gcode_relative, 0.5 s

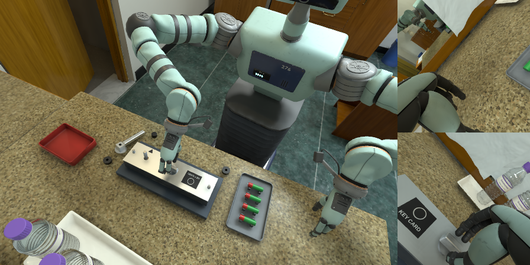R 611 -120 92, 0 -1 -100, 99 12 -1, 24, tips 13 21 104, 20 58 105, 5 58 105. L 546 282 111, 0 0 -100, -99 -11 -1, 38, tips 13 -5 105, 13 -73 105, 5 -37 62. Base. Camera 852 72 646, -56 -27 -79, -52 85 8

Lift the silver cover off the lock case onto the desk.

T1 G91 G1 X0.3 Y0.5 Z-11.2 A0.3 B0.0 C0.0 S12.8
T1 M100 (thumb) -0.1 5.6 0.0
T1 M100 (index) 0.1 -7.2 0.1
T1 M100 (middle) 0.0 -7.3 0.0
T2 G91 G1 X0.0 Y0.0 Z0.0 A0.0 B0.0 C0.0 S12.7
T2 M100 (thumb) 0.0 -13.7 0.1
T2 M100 (index) 0.0 12.6 0.1
